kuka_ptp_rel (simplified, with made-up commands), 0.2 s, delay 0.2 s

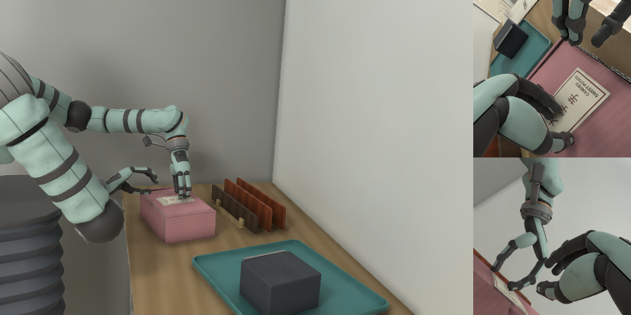R joints 37 8 -85 93 -22 -123 134, 402 46 967, 87 -9 -48, 48 -3 88, 19, tips 11 31 104, 18 63 105, 3 63 105. L joints 53 29 -45 75 104 -86 -27, 497 60 938, 4 7 -100, 5 100 8, 28, tips 13 -19 105, 18 -59 105, 3 -60 105. Torso joints 341. Base. Camera -22 -1098 1371, 50 83 -25, 86 -50 5

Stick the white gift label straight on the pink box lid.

R: PTP_REL {A1 -0.66, A2 5.05, A3 -0.37, A4 8.04, A5 0.65, A6 -2.36, A7 -1.18}
R: GRIP(50.3)
R: SET_thumb({thumb_x 0.3, thumb_y -3.2, thumb_z 0.2})
R: SET_index({index_x 0.0, index_y 3.7, index_z 0.0})
R: SET_middle({middle_x 0.0, middle_y 3.7, middle_z 0.0})
L: PTP_REL {A1 0.84, A2 -2.39, A3 1.27, A4 -4.39, A5 1.55, A6 0.82, A7 -3.44}
L: GRIP(31.2)
L: SET_index({index_x -0.8, index_y 6.7, index_z -0.6})
